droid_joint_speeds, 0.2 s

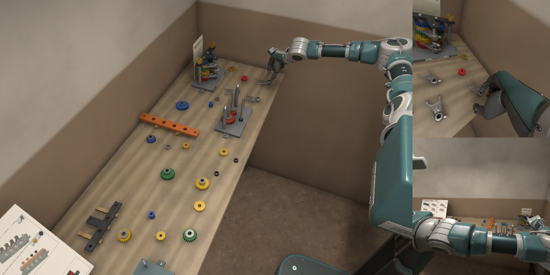R joints 23 86 -36 84 56 -49 72, 497 -615 100, 16 9 -98, 54 -84 1, 18, tips 15 24 124, 15 71 125, 7 44 74, -10 41 66, -22 39 60. Torso joints 751. Base. Camera 320 546 924, 26 -62 -74, -92 -39 0

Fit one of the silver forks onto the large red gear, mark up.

[0.19, -0.47, 0.06, -0.48, -0.55, -0.53, 0.62, 0.81, 0.000, 0.000, 0.000, 0.000, 0.000, 0.000, 0.000, 0.000, 0.000, 0.000, 0.000, 0.000, 0.000, 0.000, 0.000, 0.000, 0.000, 0.000, 0.00]
